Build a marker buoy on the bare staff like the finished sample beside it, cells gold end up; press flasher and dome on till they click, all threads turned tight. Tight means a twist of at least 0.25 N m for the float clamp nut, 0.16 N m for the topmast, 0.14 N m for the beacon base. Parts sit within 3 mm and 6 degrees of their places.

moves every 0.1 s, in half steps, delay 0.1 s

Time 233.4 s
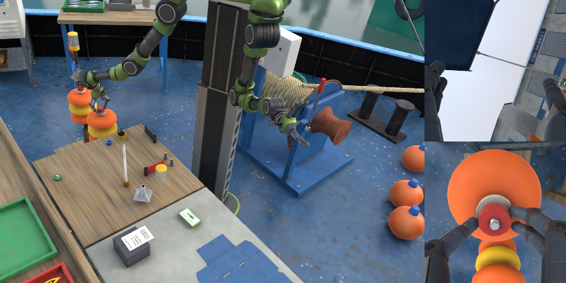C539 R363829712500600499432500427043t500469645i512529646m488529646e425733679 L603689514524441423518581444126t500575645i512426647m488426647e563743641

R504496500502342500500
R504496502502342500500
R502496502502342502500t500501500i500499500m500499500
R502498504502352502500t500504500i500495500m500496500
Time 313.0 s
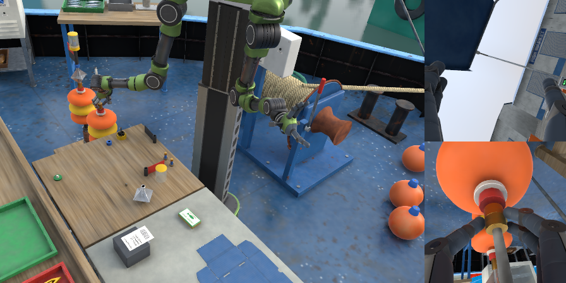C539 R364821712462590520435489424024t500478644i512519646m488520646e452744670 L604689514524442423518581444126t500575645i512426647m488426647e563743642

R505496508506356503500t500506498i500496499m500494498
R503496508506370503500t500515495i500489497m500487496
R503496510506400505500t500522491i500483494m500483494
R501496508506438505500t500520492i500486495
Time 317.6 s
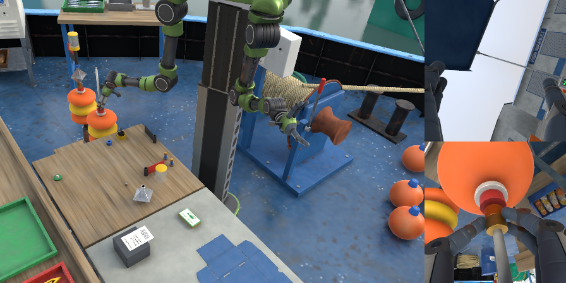C539 R365821712458590491499490401018t500481644i512516645m488517646e465745669 L603689514524441423518581444126t500575645i512426647m488426647e563743642

R497496494502656500500t500518493i500486495m500484494
R497496494502660500500t500520492i500485494m500483493
R495496493502662498500
R495496493500662498500
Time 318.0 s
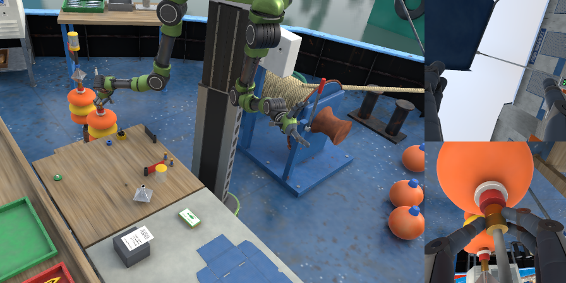C539 R364821711463590523430490429019t500481644i512516646m488517646e453744670 L603689514524441423518581444126t500575645i512426647m488426647e563743642

R494496495498662498500
R496496496498648496500t500513495i500490496m500489496
R500494498498606496500t500503499i500498499m500497499
R504494498498562496500t500499500i500501500m500501500
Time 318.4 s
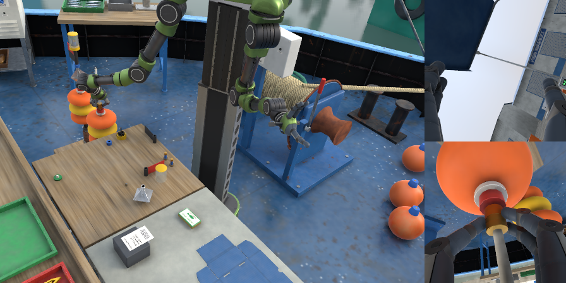C539 R363821711496590544401490513019t500481644i512516645m488517646e423733676 L603689514524441423518581444126t500575645i512426647m488426647e563743642

Rt500498500i500502500m500502500
Ri500502500m500502500
hold
R504498500498486502500
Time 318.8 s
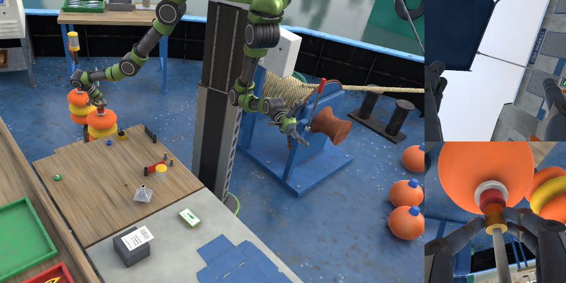C539 R364821711506590543405491531024t500478644i512519646m488519646e420730677 L603689514524441423518581444126t500575645i512426647m488426647e563743641

R504500502500442502500t500501500
R506502503500398502500t500502500
R510500503502364500500
R512496505502348500500
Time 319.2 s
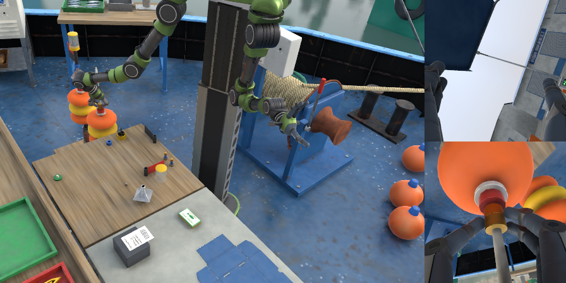C539 R364821711495590542401490510024t500478644i512519646m488520646e427735675 L603689514524441423518581444126t500575645i512426647m488426647e563743641

R511494507504340498500
R509494509504338500500
R509496509504336500500t500502499
R509496509504340500500t500498501i500498501m500497500
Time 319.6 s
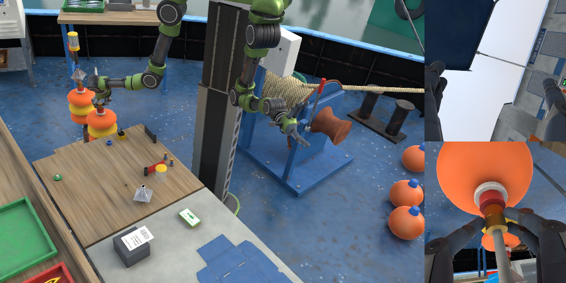C539 R364821712463590521432489428024t500479644i512519646m488520646e456744670 L603689514524442423518581444126t500575645i512426647m488426647e563743642

R507496509506354501500t500504499i500497500m500496499
R503496508506366503500t500513496i500491497m500490497
R503496508506392503500t500521491i500485494m500485494
R501496508504430504500m500484494
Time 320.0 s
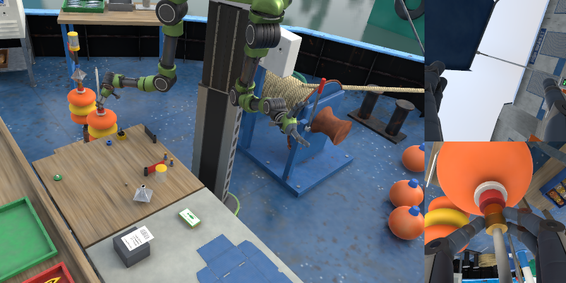C539 R364821712459591489502489401020t500480644i512517646m488518646e465745669 L603689514524441423518581444126t500575645i512426647m488426647e563743642

R501496506504464504500t500520492i500485495m500483494
Rt500517493i500486495m500485494
Rt500515495i500488496m500487496
Rt500516494i500487496m500486495
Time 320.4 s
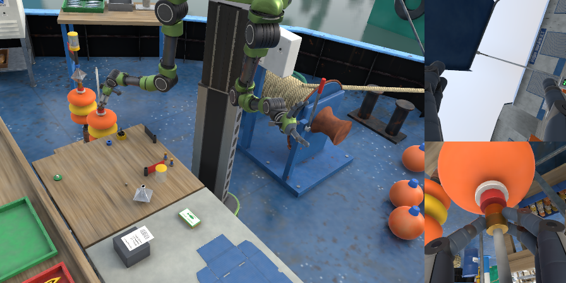C539 R364821712461590482524491403019t500481644i512517645m488517646e465745669 L603689514524441423518581444126t500575645i512426647m488426647e563743642

Rt500518493i500486495m500484494
Rt500520491i500485494
hold
R502496500500514500500t500515494i500489496m500488495
R502496496500546500500t500514495
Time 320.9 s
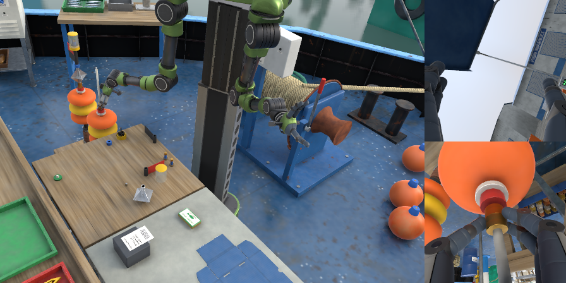C539 R364821712461590482524491403019t500481644i512517646m488517646e465745669 L603689514524441423518581444126t500575645i512426647m488426647e563743641

R503496494500578500500t500513496i500490497m500489496
R503498494500610500500
R501498494500634500500
R499498494502650500500t500516494i500489496m500487495
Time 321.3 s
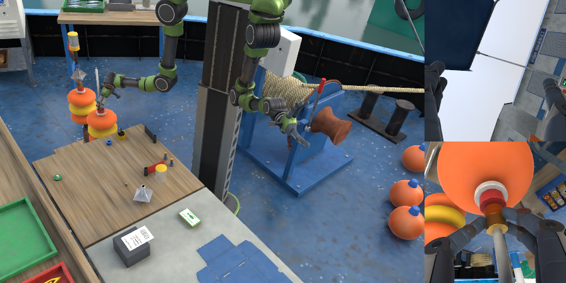C539 R364821711457590501476490403019t500481644i512517646m488517646e463745669 L603689514524441423518581444126t500575645i512426647m488426647e563743642

R497498494502658500500t500518492i500487495m500485494
R497498494502662500500t500520491i500485494m500484493
R495496493500662498500
R494496495498662498500
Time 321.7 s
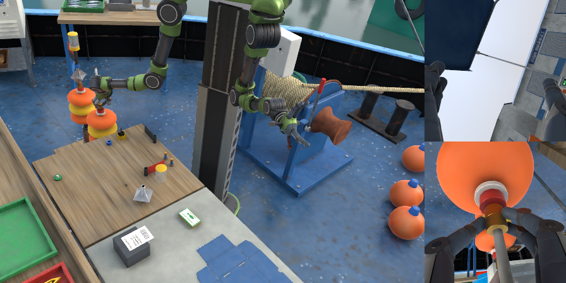C539 R364822711471590533412490453018t500481644i512517646m488517646e445742671 L603689514524442423518581444126t500575645i512426647m488426647e563743642

R494496495498662498500t500518493i500486495m500484494
R498496498498634498500t500509497i500493498m500492498
R500494498498588496500t500499500i500500501m500501500
Rt500498500i500502500m500501500
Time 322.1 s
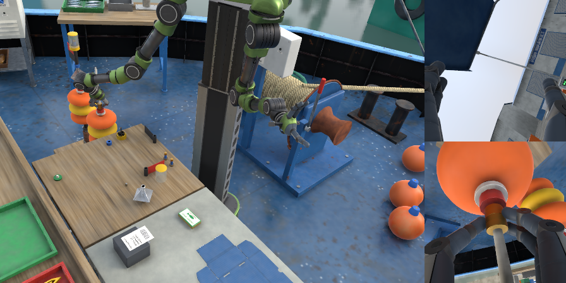C539 R364821711499590544402490519019t500481644i512517646m488517646e426734675 L603689514524441423518581444126t500575645i512426647m488426647e563743642

Ri500502500m500502500
hold
hold
R504500500498470502500
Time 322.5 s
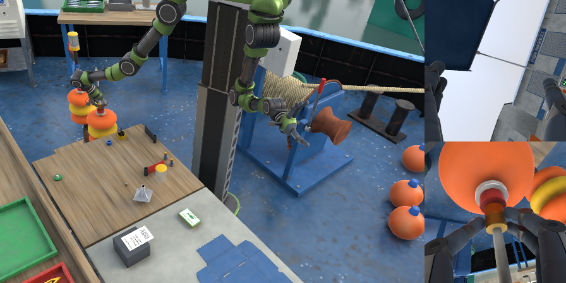C539 R364821711506590543405491531024t500478644i512519646m488520646e420730677 L603689514524441423518581444126t500575645i512426647m488426647e563743641

R504500502500424502500
R508502503500380502500
R512498505502356500500
R514496505502344500500
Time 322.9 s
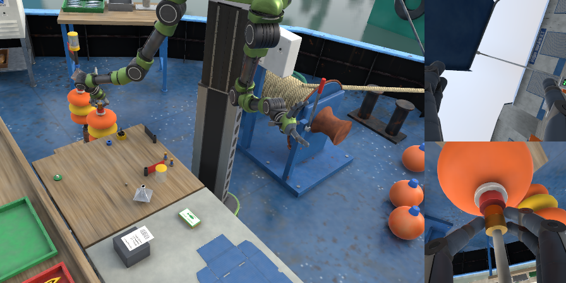C539 R363822711488591541401490493024t500478644i512519646m488520646e428736674 L603689514524441423518581444126t500575645i512426647m488426647e563743641

R511494507504340500500
R509496509504338500500
R509496509504338500500t500498501i500500501
R507496509506346501500t500502500i500498499m500497499
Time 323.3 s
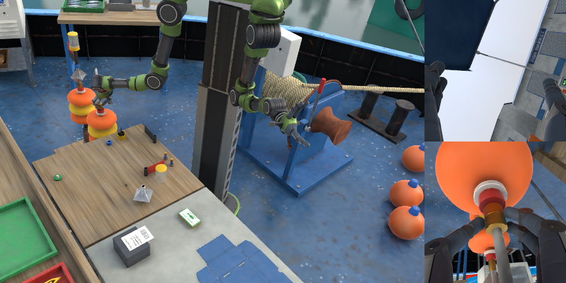C539 R364822712460590514447489416025t500478644i512520646m488520646e457745670 L603689514524442423518581444126t500575645i512426647m488426647e563743642

R507496509506358501500t500511497i500491497m500490497
R503496508506374503500t500520492i500484494m500484494
R503496510506406505500t500520491i500484494m500484494
R501496508504446504500t500520492i500484495m500484494
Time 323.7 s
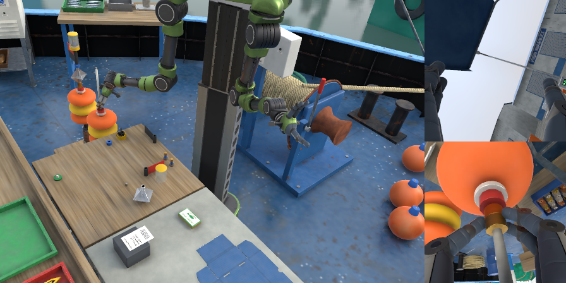C539 R364822712460591485514490401019t500480644i512517645m488517646e465745669 L603689514524441423518581444126t500575645i512426647m488426647e563743642

R502496504502502502500i500484494
R502496498500552500500m500484494
R503496494500590500500
R501496494500618500500
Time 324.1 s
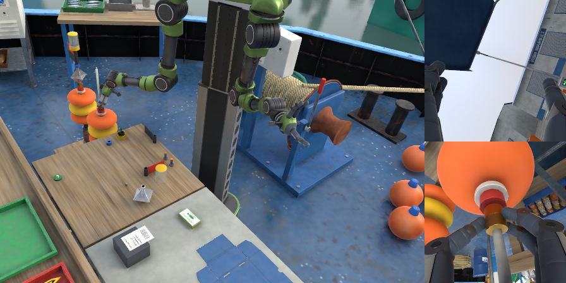C539 R364822712459590488508490401019t500481644i512516645m488516646e465745669 L603689514524441423518581444126t500575645i512426647m488426647e563743642

R499496494502640502500
R499496494502654502500
R497496494504660500500
R497496494502662498500
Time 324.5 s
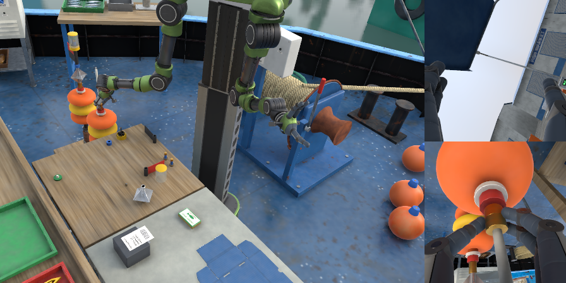C539 R364822712460590517441490420019t500481644i512516645m488516646e458745670 L603689514524441423518581444126t500575645i512426647m488426647e563743641

R495496493500662498500
R494496495498662498500
R494496495498654498500t500515494i500488496m500488495
R498494498498616496500t500505499i500496499m500496499
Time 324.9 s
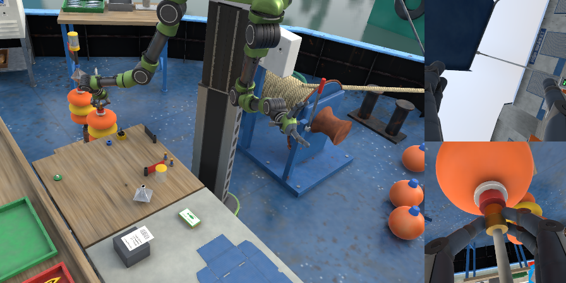C539 R364822711487590542401489491019t500481644i512516645m488516646e436739672 L603689514524441423518581444126t500575645i512426647m488426647e563743642

Rt500499500i500501500m500501500
R504494500498532498500t500498500i500502500m500502500
R504496498i500502500
hold
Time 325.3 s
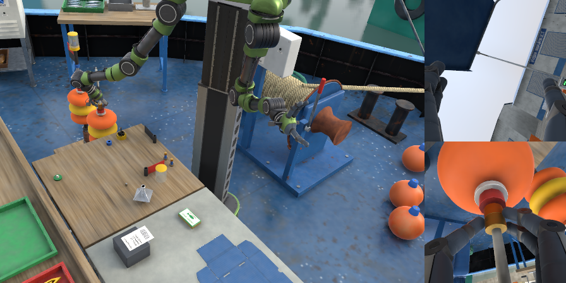C539 R364821711505590543405491530023t500478644i512518646m488518646e420730677 L603689514524441423518581444126t500575645i512426647m488426647e563743642

R502498500498494502500
R504500502498452502500t500501500
R506500503500406502500t500502500
R510500503500368500500
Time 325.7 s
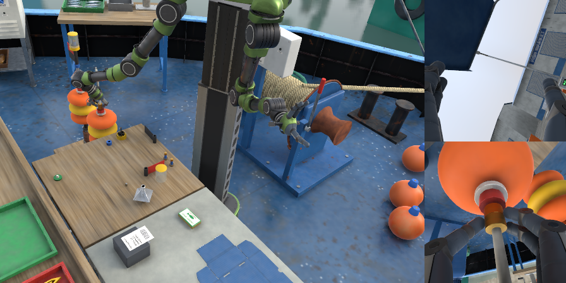C539 R364821711500590543403491521024t500478644i512519646m488519646e421731677 L603689514524441423518581444126t500575645i512426647m488426647e563743641

R512496505502350500500
R511494507504342500500
R511494507504338500500t500502499
R509496509504336500500t500503499
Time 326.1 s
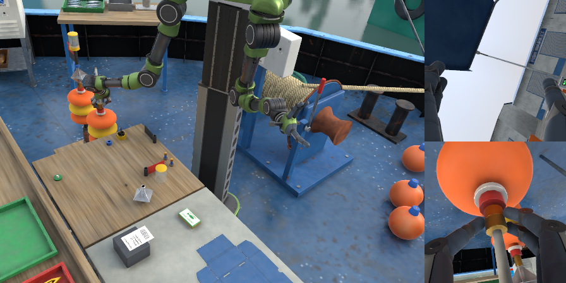C539 R364822711470591530416489447024t500478644i512519646m488519646e443742671 L603689514524442423518581444126t500575645i512426647m488426647e563743641

R509496509506338501500t500498501i500502501m500498501
R505496510506350501500t500505499i500496499m500496499
R505496508506364503500t500514495i500489496m500489496
R503496508506386503500t500521491i500483494m500484494
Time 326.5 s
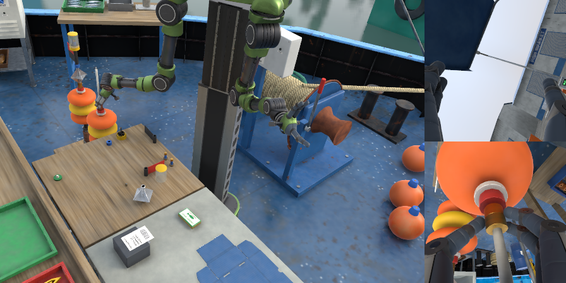C539 R364822712458591494491489401021t500480644i512518646m488517646e464745669 L603689514524441423518581444126t500575645i512426647m488426647e563743642

R501496508504422504500m500485494
Rt500519492i500484495m500484494
Ri500485495
Rt500518493m500485494
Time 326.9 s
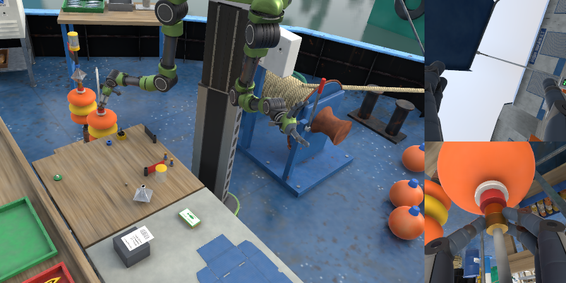C539 R364822712461590482524491403019t500481644i512517645m488516646e465745669 L603689514524441423518581444126t500575645i512426647m488426647e563743642

Rt500519492i500484494m500484494
hold
hold
R502496498500534500500
R502496496500568500500
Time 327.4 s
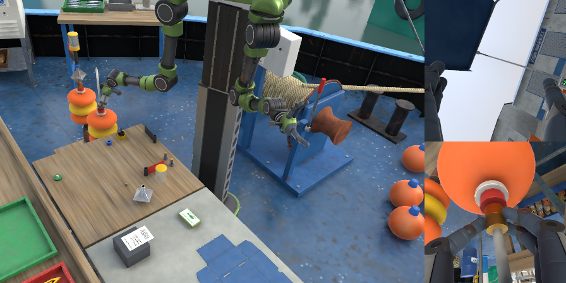C539 R364822712461590482524491403019t500481644i512517645m488516646e465745669 L603689514524441423518581444126t500575645i512426647m488426647e563743641

R503496494500600500500t500516494i500487495m500487495
R503496494502626500500t500514495i500488496m500488496
R501496494502644500500t500517494i500487496m500487495
R499496494502656500500t500519493i500485495m500485494
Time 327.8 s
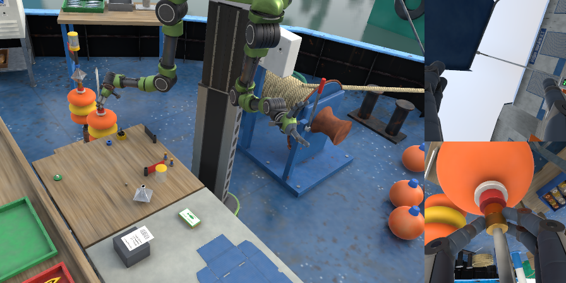C539 R364822711458591502474490404019t500481644i512517645m488516646e461745669 L603689514524441423518581444126t500575645i512426647m488426647e563743642

R497496494502660500500t500520492i500485494
R495496493502662500500m500484494
R495496493500662498500t500519492
R494496495500662498500
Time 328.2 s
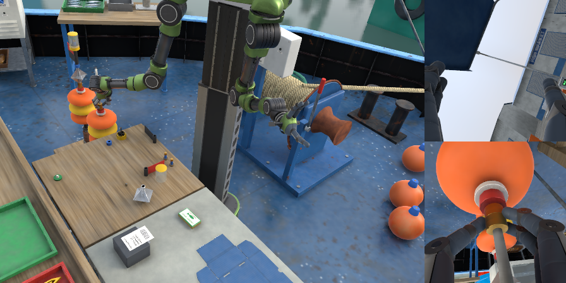C539 R364822711469590530417490446019t500481644i512517646m488516646e447743671 L603689514524441423518581444126t500575645i512426647m488426647e563743642

R496496496498648498500t500513495i500490496m500490496
R498494498498606498500t500503499i500498499m500498499
R502494498498562498500t500499500i500501500m500501500
Rt500498500i500502500m500502500
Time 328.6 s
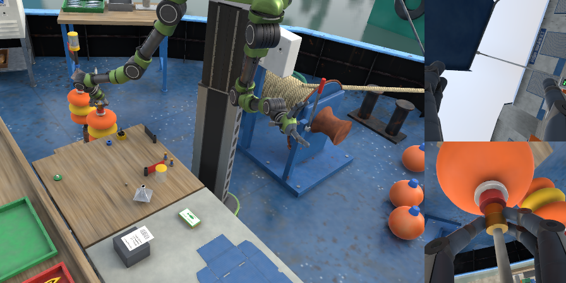C539 R364822711502590544403490524021t500480644i512518646m488517646e421731676 L603689514524441423518581444126t500575645i512426647m488426647e563743642

hold
hold
R502500500498486500500
R504500502498444500500
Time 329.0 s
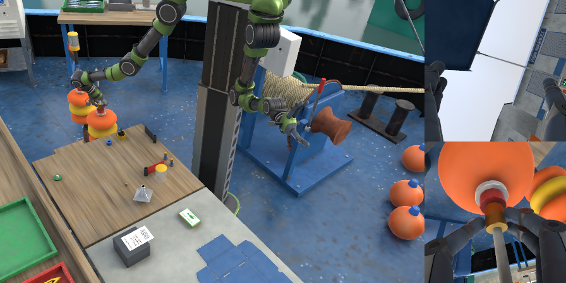C539 R364821711505590543405491531024t500478644i512520646m488520646e420730677 L603689514524441423518581444126t500575645i512426647m488426647e563743641

R506502503500398500500t500501500
R510500505500364500500
R512496505502346500500t500502500
R511494507502340500500
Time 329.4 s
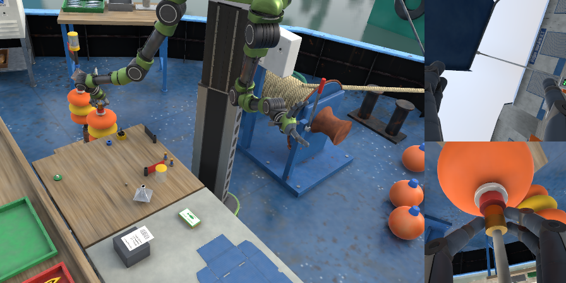C539 R363822711488591541401490492024t500478644i512520646m488519646e432737673 L603689514524441423518581444126t500575645i512426647m488426647e563743642

R511494509504338500500
R509496509504338500500t500503499
R509496509506342501500t500498501i500497501m500498500
R505496508506354503500t500504499i500497499m500496499
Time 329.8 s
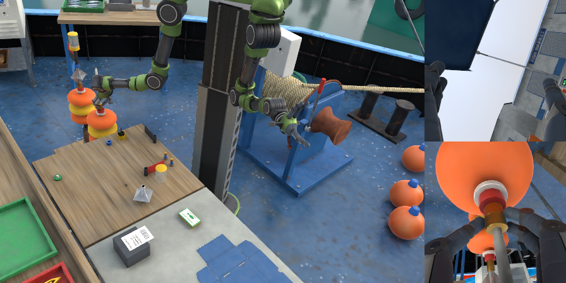C539 R364822712460591513449489415023t500479644i512520646m488519646e459745670 L603689514524442423518581444126t500575645i512426647m488426647e563743642

R503496508504368502500t500512496i500490497m500490497
R503496510504392502500t500522491i500485494m500484494
R501496508504428504500
R501496506504474504500t500520492i500485495m500484494
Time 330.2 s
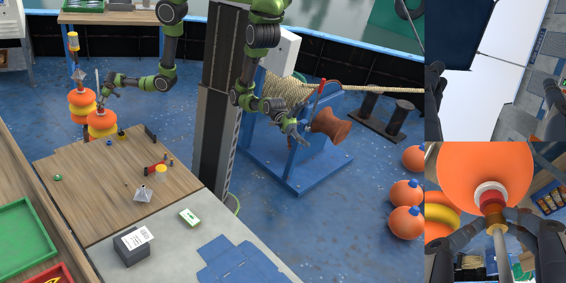C539 R364822712460590485514490402019t500481644i512518645m488517646e465745669 L603689514524441423518581444126t500575645i512426647m488426647e563743642

R502496500502526502500
R504496496500568500500m500483494
R503496494500602500500
R501496494502628500500
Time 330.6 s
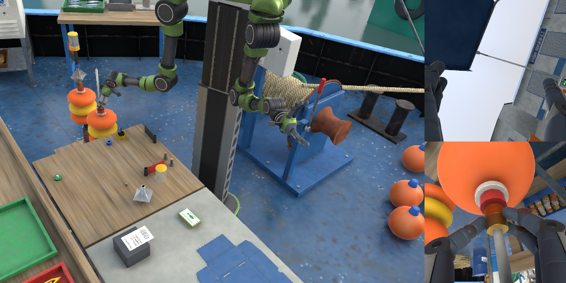C539 R364822712459590487509490401019t500481644i512518646m488517646e465745669 L603689514524441423518581444126t500575645i512426647m488426647e563743642

R499496494502646500500
R497496494504656500500
R495496493502660500500
R495496493502662498500
